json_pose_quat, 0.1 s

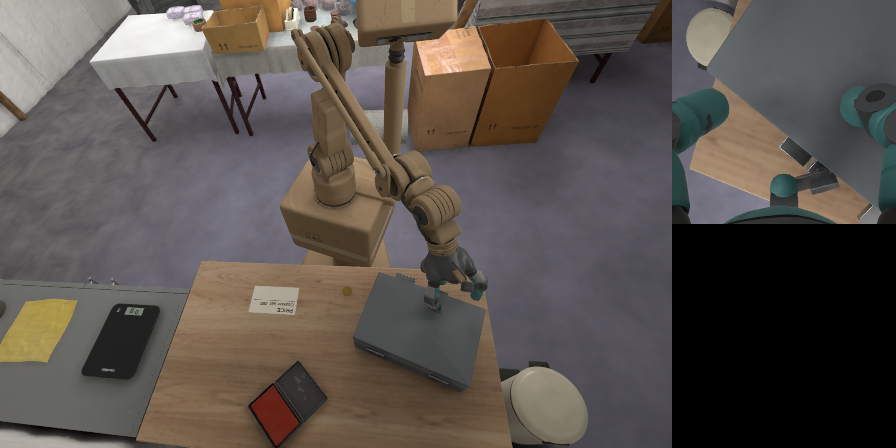R 380 454 1060, 33 38 -87, 16 -93 -34, 80, tips 0 -48 120, 43 25 120, -46 27 120. Camera 715 391 1760, -49 -30 -82, -39 92 -10
{"arm": {"position": [0.380, 0.454, 1.060], "rotation": [0.186, -0.965, -0.047, -0.178], "gripper": 0.080, "thumb": [0.000, -0.048, 0.120], "index": [0.043, 0.025, 0.120], "middle": [-0.046, 0.027, 0.120]}}

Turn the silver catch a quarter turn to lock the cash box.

{"arm": {"position": [0.377, 0.451, 1.052], "rotation": [0.192, -0.962, -0.049, -0.190], "gripper": 0.095, "index": [0.042, 0.025, 0.120], "middle": [-0.066, 0.038, 0.118]}}
